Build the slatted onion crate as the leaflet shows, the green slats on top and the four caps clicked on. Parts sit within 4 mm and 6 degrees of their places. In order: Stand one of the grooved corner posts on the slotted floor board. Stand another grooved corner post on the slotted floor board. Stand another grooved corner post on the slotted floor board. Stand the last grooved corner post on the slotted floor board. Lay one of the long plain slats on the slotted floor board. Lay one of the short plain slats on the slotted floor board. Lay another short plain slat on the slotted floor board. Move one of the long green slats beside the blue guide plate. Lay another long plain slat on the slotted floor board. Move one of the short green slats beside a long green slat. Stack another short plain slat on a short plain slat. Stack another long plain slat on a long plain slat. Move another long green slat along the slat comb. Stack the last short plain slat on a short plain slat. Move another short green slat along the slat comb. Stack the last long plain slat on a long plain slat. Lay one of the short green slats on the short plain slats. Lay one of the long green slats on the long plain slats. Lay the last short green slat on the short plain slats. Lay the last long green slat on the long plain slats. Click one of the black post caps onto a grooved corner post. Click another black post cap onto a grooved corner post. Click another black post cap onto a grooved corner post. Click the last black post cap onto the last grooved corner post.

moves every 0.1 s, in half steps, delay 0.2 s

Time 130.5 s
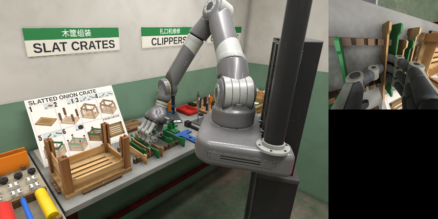C520 R480628498468591472432457440002t500490675i530515677m500515677r470515677e554482506

R498490498502500498500
R496486497505500495500
R496486497505500493500
R497488495508500489500
R498486498510500488500
R496486497512500486500
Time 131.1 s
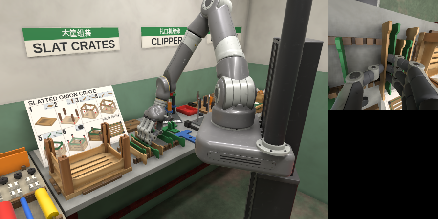C520 R480625498472593475430463439002t500490675i530515677m500515677r470515677e548476500

R498486498512500486500
R498484498512500486500
R498480498512500486500
R493462495510504489500
R485440491505510495500
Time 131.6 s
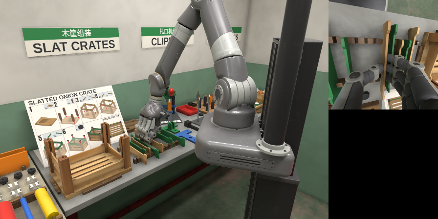C520 R480621497484598486426479436002t500490675i530515677m500515677r470515677e537468485

R468424483501526496500
R448416471500544498500
R433412463500554500500
R431408462500556500500
R431408464498556500500
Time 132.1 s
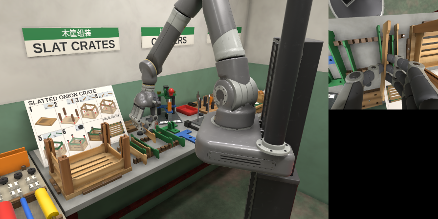C520 R471602492486599494412485456002t500490675i530515677m500515677r470515677e539459464

R429412464498556500500
R422430459500556500500
R415450453500556502500
R409472452500556502500
R403490451500554500500
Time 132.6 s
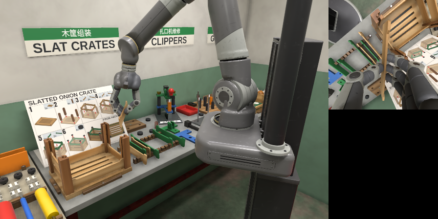C520 R450579481485599502402485508002t500490675i530515677m500515677r470515677e537456453

R399500447500552500500
R394504444500556502500
R399514447500554502500
R413528453500550502500
R439536467500536502500
